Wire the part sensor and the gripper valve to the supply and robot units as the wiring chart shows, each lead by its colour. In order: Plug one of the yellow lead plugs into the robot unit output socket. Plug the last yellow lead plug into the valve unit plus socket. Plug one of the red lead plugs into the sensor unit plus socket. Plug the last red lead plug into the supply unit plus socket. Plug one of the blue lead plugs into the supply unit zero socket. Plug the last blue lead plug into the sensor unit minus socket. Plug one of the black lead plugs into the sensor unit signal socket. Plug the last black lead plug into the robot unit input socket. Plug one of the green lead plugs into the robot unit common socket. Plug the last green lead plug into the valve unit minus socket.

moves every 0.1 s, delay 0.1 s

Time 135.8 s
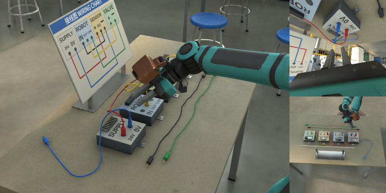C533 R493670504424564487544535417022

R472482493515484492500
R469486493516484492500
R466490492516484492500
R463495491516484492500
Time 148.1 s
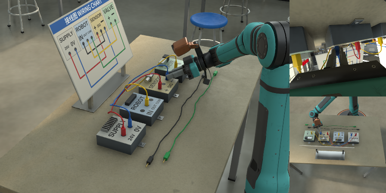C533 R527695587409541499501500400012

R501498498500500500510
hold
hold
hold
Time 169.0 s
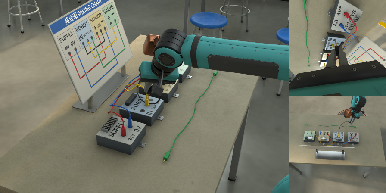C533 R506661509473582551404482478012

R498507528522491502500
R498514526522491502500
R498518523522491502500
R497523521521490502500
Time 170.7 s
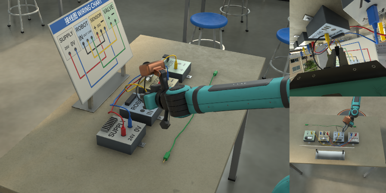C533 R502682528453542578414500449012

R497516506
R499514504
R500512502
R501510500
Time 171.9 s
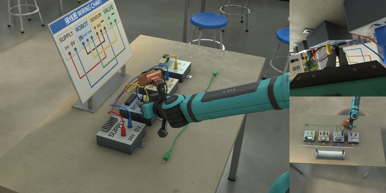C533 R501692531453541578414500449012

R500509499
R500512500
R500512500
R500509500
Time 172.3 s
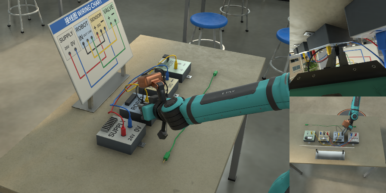C533 R501694531453541578414500449012

R500507500
R500501500499500499500
R500499500
R500498500
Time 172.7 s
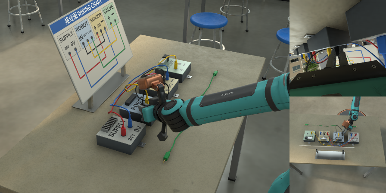C533 R501695531453541578414500449012

hold
hold
hold
R500498499500500500510
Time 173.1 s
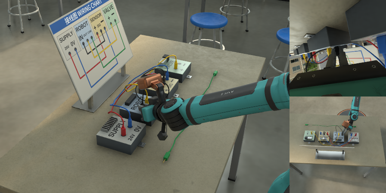C533 R501695531454542578414501449012

hold
hold
hold
hold
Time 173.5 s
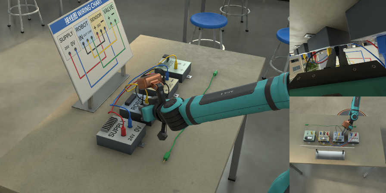C533 R501695531454542578414501449012

hold
hold
hold
R503496496
R507490490
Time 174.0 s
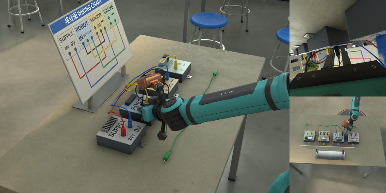C533 R501695531454542578414501449022

R511479484499501501500
R513469481497503502500
R513459481494506503500
R513454482491509504500
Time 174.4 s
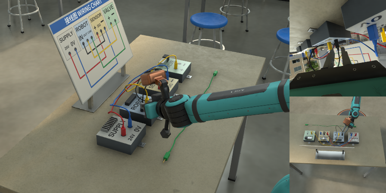C533 R504688526455543578413499451022

R512456483487512504500
R512466484485514504500
R511479484483515503500
R511491483482515502500
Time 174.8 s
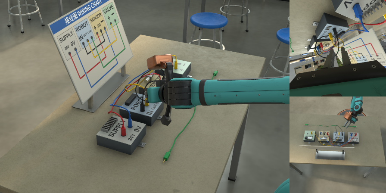C533 R508674520464553577407487465022

R512499481481514500500
R514503480481513499500
R514504479480512499500
R514504478480511499500
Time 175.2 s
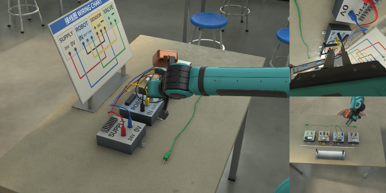C533 R513673513475569568403481484022

R513503478479510498500
R512503479479509498500
R511503480478509498500
R511503481478508498500
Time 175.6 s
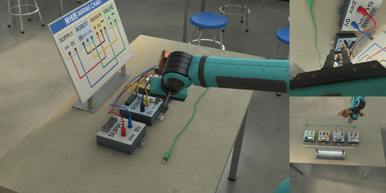C533 R517675504484586549402480503022

R510502481478508498500
R510501481478507499500
R509502482477507500500
R508503483477506500500
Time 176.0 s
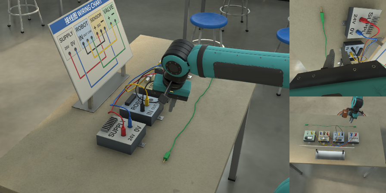C533 R520675498488595528402484515022

R507506484477506500500
R506510484478506500500
R506514485478506500500
R505518486478506501500
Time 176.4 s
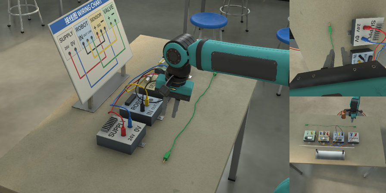C533 R523678493489599502404489526022

R503522486478506501500
R502524486478506502500
R501527486479506502500
R501530488481505501500
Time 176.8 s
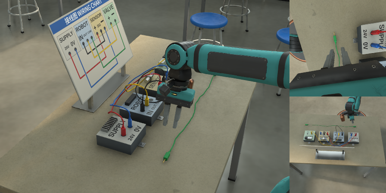C533 R523686488486596477407495535022

R500530490485504501500
R500527492
R500520495496501501500
R501511497
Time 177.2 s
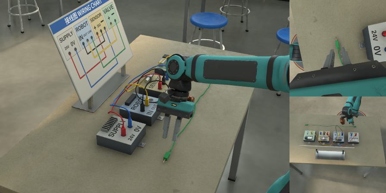C533 R523697484483591462408500540022

hold
hold
hold
R499506496
R498512492500501499500
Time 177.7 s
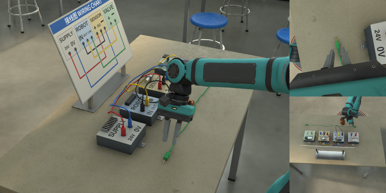C533 R523698484483591461408500540022

R497518489
R497519490500501500500
R498518491
R498515493
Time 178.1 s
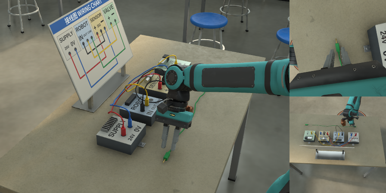C533 R522705481483591461409501541022

R499511494
R499508496
hold
hold
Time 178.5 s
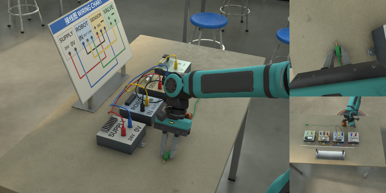C533 R521709479483591461409500541022

hold
R501499499500500500478
hold
hold
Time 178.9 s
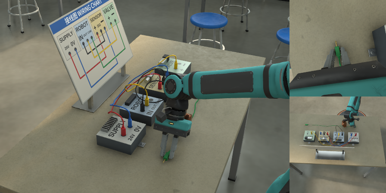C533 R521709479483591461409500541012

R501499500
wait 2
R503489502
R506479505
R510468509502498502500
R513464513505495504500
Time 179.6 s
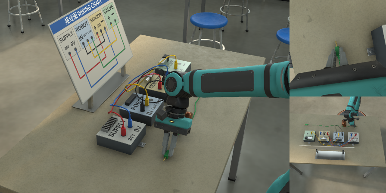C533 R522706480483591461409500541012

R514465515509491506500
R513469516511488508500
R512473516513485510500
R511476517514485511500
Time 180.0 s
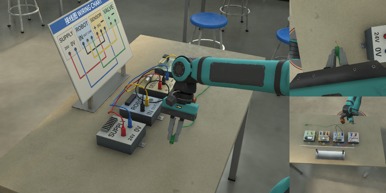C533 R527693485480593469405489530012

R511478518514484511500
R511479519514485511500
R510479520514484511500
R510480522514485512500
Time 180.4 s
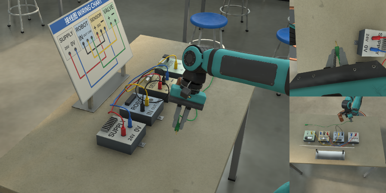C533 R530687491473594478404475511012

R509481523515484511500
R509482524515485511500
R508483525515485511500
R507485526514485511500
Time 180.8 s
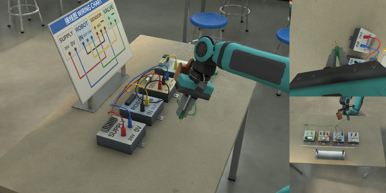C533 R533680499463592489409462486012

R506487527514484511500
R505488528514484511500
R505489529514484511500
R504489529514485512500
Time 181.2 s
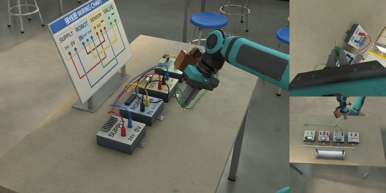C533 R535675508452588496419455462012

R504490529514485512500
R504490529514485511500
R503491529514485511500
R502492529514484511500
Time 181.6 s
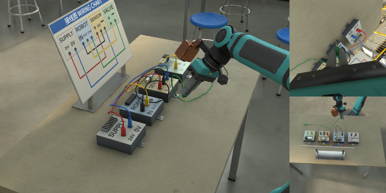C533 R536672518441581500435453440012

R501493529514484512500
R501494529514484511500
R501494529514485511500
R500494529514485511500
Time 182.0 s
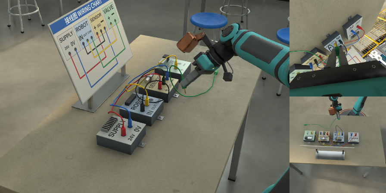C533 R537669529430572501455457422012

R499494528514484512500
R498496528514484512500
R496497528514484512500
R495498527514485512500
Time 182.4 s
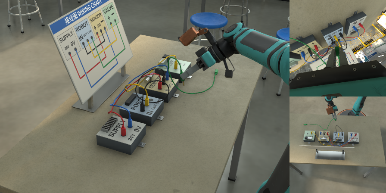C533 R536668539421562498477467408012

R491499526514484511500
R488500524514484511500
R482503519513484511500
R477507513513485511500
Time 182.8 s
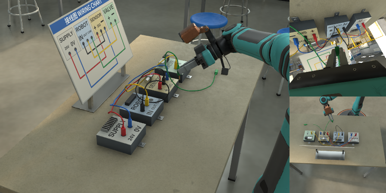C533 R533667548415552492499482402012

R470512504511487510500
R466517498509490508500
R466523494506494505500
R469525492
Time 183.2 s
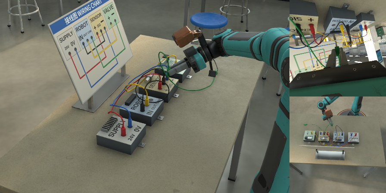C533 R524672552411543484516497401012

R474524493
R480519494
R488512496
hold
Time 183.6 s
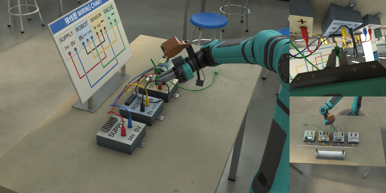C533 R513680550411542483519500402012

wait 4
R500498499
hold
R500498498
hold
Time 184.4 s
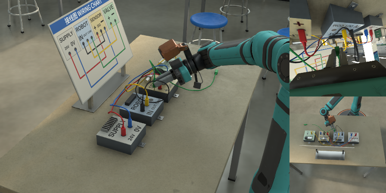C533 R512682549411542483519500402012

hold
hold
R498504498
R495510498
R493515497
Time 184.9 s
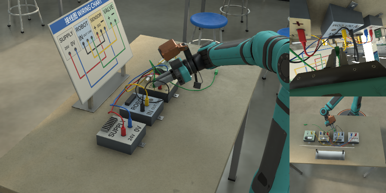C533 R512682549411542483519500402012

R493516497
R496514497
R498512498
R500509499
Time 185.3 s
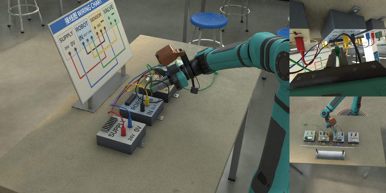C533 R509688548411542483519500402012

R500508499
R500508499
R500507499
hold
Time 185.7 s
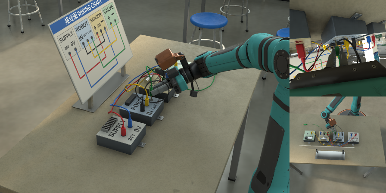C533 R509691548411542483519500402012

R501502499
R501500499
hold
hold
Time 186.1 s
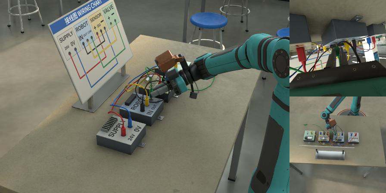C533 R509692548410541483519500402012

R501504499
R501508499
R501512499
R501511499
R501509499
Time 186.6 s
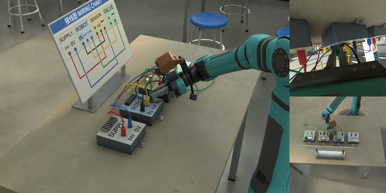C533 R509694548410541483519500402012

hold
R500501499
R500499499
R500498499
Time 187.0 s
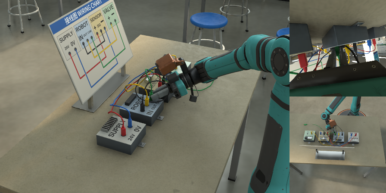C533 R509696548410541483519500402012

hold
R501498499
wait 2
R501498499500500500510
hold
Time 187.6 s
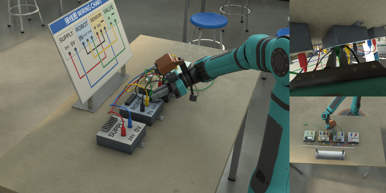C533 R509696548411542483519500402012

hold
hold
R504495500
R512489502
R519479505501499499500
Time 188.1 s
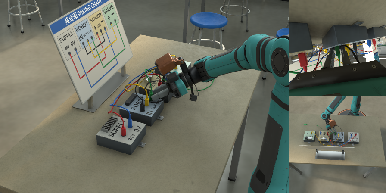C533 R510695549411542483519500402022

R525469507503497497500
R528459510506495494500
R530452512509493490500
R530451515512491487500
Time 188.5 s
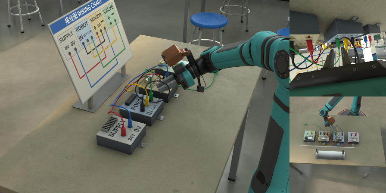C533 R519684552413546482522503403022

R528454518513490485500
R527462521514489484500
R528472524514489484500
R530484528514489484500
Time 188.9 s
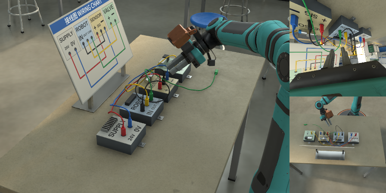C533 R527670557424562480534512407022

R533493531514489484500
R535500534515489484500
R536502535515489484500
R537502535515489484500
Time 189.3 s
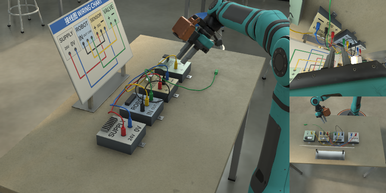C533 R539667568440578483549519415022

R537502536514489484500
R537501536515489483500
R537502537515489483500
R537501536515489483500
